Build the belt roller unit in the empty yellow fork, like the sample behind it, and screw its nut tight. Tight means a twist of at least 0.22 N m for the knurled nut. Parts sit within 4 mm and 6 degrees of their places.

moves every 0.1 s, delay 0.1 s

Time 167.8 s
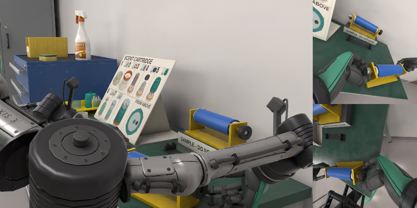C512 R521570398412534534547574548035t514521624i524571626m506571626r490543556l478542551e477535330 L475570441556549433431483430024t515474624i522435626m503436625r488442622l473440609e360556501

R497497499529499473500t500497500i499505500m500506499r500498506l501498505e467515472
R496498497533499468500t501499500m500504499r500500505l500499503
R496499495536500465500m500501500r500499503l501498505
R496500494537501464500r500500502l500499504 Lt500472490m501508497
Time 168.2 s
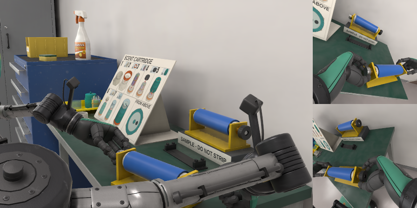C512 R520570399428549550566527570044t514517625i524576626m506577625r490541561l478540554e464540319 L475570441556549433431483430024t515474624i522435626m503436625r488442622l473440609e360556501

R496501495538501464500m500499500r500500502
R496502496538500464500r500500502
R496504497538499464500r500500502l501500502e482541542
R496504499538499464500r500500502e496531547
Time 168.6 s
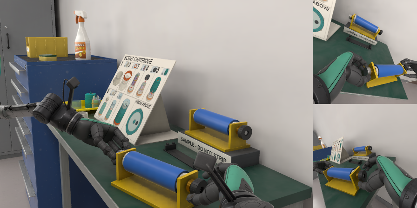C512 R520570397454546576563456565043t515518625i523576626m506576625r490541563l478539558e448562326 L475570441556549433431483430024t515474624i522435626m504436625r488442622l473440609e360556501

R497505500535499467500r500500502e506521545
R497503501529499473500e513511538
R498502502519499482500
R499500502509499491500
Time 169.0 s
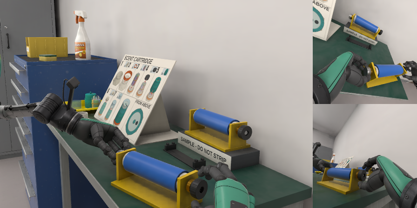C512 R520570396470523593531411532043t515518625i523576626m506576625r490541565l479539560e448571342 L475570441556549433431483430024t515474624i522435626m504436625r488442622l473440609e360556501

hold
R499500501
hold
hold
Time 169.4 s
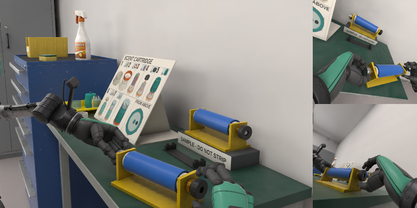C512 R520570397471518594524406525043t515518625i523576626m506576625r490541565l479539560e450572345 L475570441556549433431483430024t515474624i522435626m504436625r488442622l473440609e360556501

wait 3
Rt500505500i500494500m500495500
R499499500 Lt501473491
Rt500505500i500494500m500495500
R500500500499500501500t500501500i500494500m500495500
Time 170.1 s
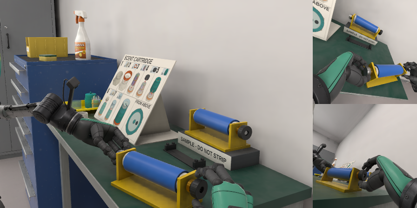C512 R519570397471518594524406525036t515521625i523572626m506572625r490541565l479539560e450572345 L475570441556549433431483430024t515474624i522435626m504436625r488442622l473440609e360556501

R500500500t500499500i500496500m500495500
R500499500498500502500t500502500i500498500m500499500
R500499500492500508500t501514497i499493498m500496498r500500499l500500499
R500498501484500516500t502526493i499488496m500491496r500500497l500500497
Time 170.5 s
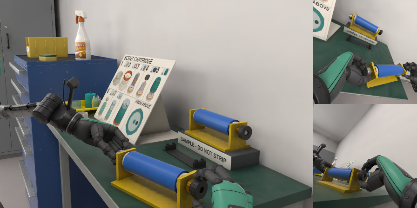C512 R519570397471519594525407526034t515520625i524569626m506569626r490541565l479539560e449572345 L475570441556549433431483430024t515474624i522435626m504436625r488442622l473440609e360556501

R501497502474500525500t503531490i498484495m499487495
R502496502467500533500r500500497
R503495502463501537500t504530490i498483495m499486495r500500497l501501497e505467450
R503496503461501537500i498483495
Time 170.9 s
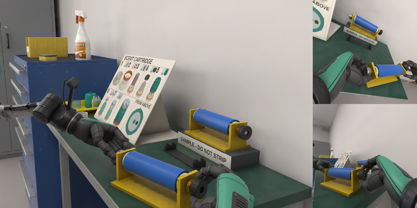C512 R519570397463534587547426549030t514523624i524569625m506569625r490541563l479539557e446568333 L475570441556549433431483430024t515474624i522435626m504436625r488442622l473440609e360556501

R504497504461500537500r500500497
R504498504462500537500r500501497l500500498
R504499505464500535500
R503500505466500532500r500501498l500500498
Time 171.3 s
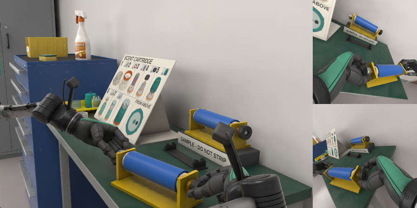C512 R520570398440550563569492572030t514523624i524568625m505568625r490541560l479540555e457549319 L475570441556549433431483430024t515474624i522435626m504436625r488442622l473440609e360556501

R503501503468501529500
R502501501471501527500r499501498l500501498
R502501501473501525500
R502502501475500524500
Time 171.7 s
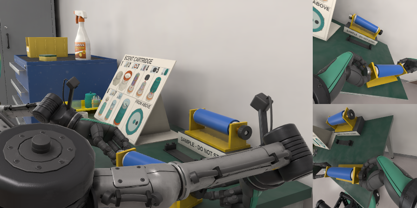C512 R520570398417540539556559558030t514523624i524568625m505568625r490542557l479540552e473533324 L475570441556549433431483430024t515474624i522435626m504436625r488442622l473440609e360556501

R502502502477500522500
R501501502484499516500
R501499501492499507500
R500499500t506530490i497483495r500501500l500501500
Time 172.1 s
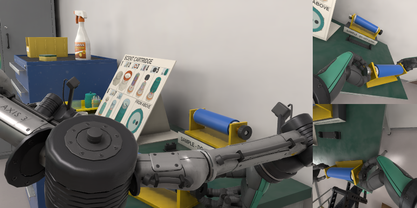C512 R520570399408524530534587535030t514524624i525568625m506569625r490542556l478541551e480536338 L475570441556549433431483430024t515474624i522436626m504436625r488442622l473440609e360556501

hold
Rt505528491i497484495m500487495
R500499500502500499500t502514497i499492498m500494498
R500499500503500497500t499500500i501500500m500500501r500499500l500499500
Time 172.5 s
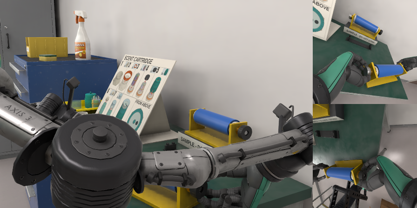C512 R520570399407524529533588533030t515524624i524569625m506569625r490543556l478542551e481536339 L475570441556549433431483430024t515474624i522436626m504436625r488442622l473440609e360556501

R500498499508500492500t499499500i500501500m500501500
R499497499515500485500t499498500i500501500m500502500
R498497498521500480500t500498500i500502500m500502499
R498497498522500478500t500497500i500503500m500503500e481484462
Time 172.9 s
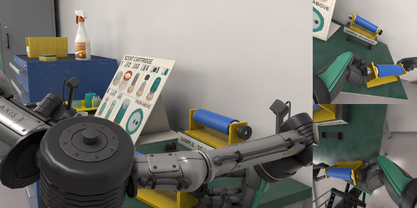C512 R521570398410530532542580543034t514522624i525570626m505571626r490542556l478541551e478535333 L475570441556549433431483430024t515475624i522436626m504436625r488442622l473440609e360556501

R498497498522500479500t500495500i500505500m500505500r500498502l501499503
R497498499522500479500t501497500i499504500m501504500r500499506 Lt502472491m501507498
R497499499525500476500r500499505
R497499497527500473500l501499505
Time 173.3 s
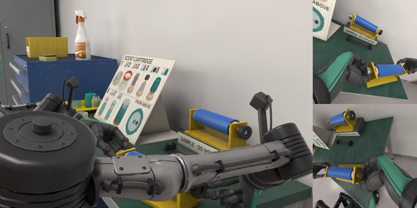C512 R520570398421544543561548563043t514517624i524575626m506576626r490540558l478540553e471530319 L475570441556549433431483430024t515475624i522436626m504436625r488442622l473440609e360556501

R497499495530500471500r500500502
R496500495534500468500r500500502
R496501496537500465500r500500502l500500502
R496503497538500464500r500500502
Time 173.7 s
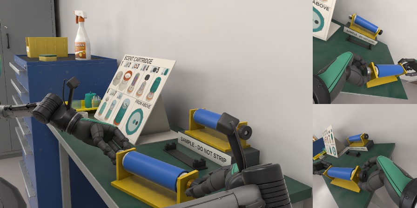C512 R520569398441551563569491572044t515517624i524576626m506576626r490540563l479539558e456547316 L475570441556549433431483430024t515475624i522436626m504436625r488442622l473440609e360556501

R496504498538499464500r500500502l500500501
R496504499538499464500r500500502e493537548
R496504500535499467500e505524545
R497504501528499473500r500500501
